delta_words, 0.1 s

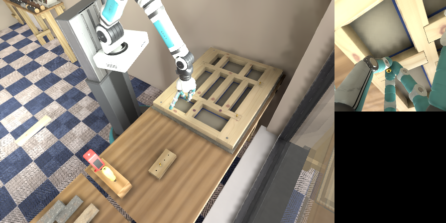R 19 795 741, 0 100 0, 85 0 -53, 1, tips 0 -8 147, 108 -35 133, 5 5 148, -6 8 147, -110 -36 132. Base. Camera 900, -9 77 63, 99 11 0

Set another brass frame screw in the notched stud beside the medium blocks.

R right 21 up 1 away 53 tipaway 0 close 1t500503499i500500500m499499499r502498499l500501500
